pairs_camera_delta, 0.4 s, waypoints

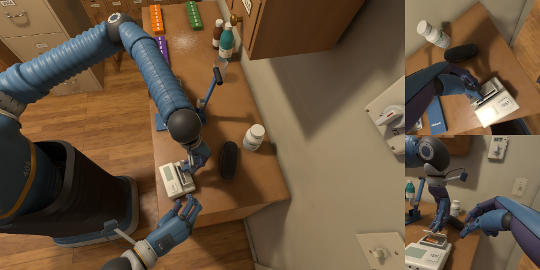R -56 193 588, 20 -30 93, 88 -35 -30, 21, tips 15 23 145, 23 60 143, 6 59 142, -8 31 70. L -52 115 702, -43 64 64, -79 9 -61, 7, tips 15 -28 144, 23 -50 142, 6 -51 142, -10 -46 137. Camera 765, 1 -47 -88

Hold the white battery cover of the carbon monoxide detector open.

R: position x=+0 y=+0 z=+0 grip=+1 thumb thumb_x=+0 thumb_y=+0 thumb_z=+0 index index_x=+0 index_y=+0 index_z=+0 middle middle_x=+0 middle_y=+0 middle_z=+1 ring ring_x=+0 ring_y=+0 ring_z=+0 | L: position x=-10 y=+6 z=+3 rotation rx=+6.4 ry=+13.1 rz=-6.8 grip=-7 thumb thumb_x=+2 thumb_y=-13 thumb_z=-1 index index_x=-1 index_y=+3 index_z=-1 middle middle_x=+0 middle_y=+1 middle_z=+0
